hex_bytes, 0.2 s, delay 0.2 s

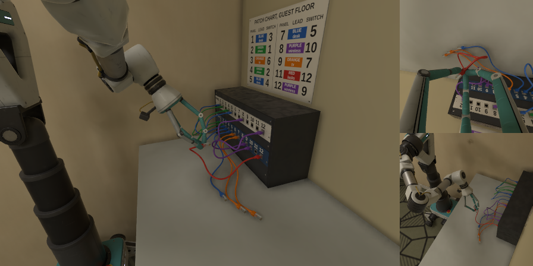R -12 264 531, 55 84 -6, 22 -7 97, 7, tips 0 -21 198, 4 1 199, -4 1 200. Base. Camera 1262, -3 40 92, 100 6 0

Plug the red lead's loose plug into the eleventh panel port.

7658717EE6F57B6694EF1800800800800800800800800800800800800
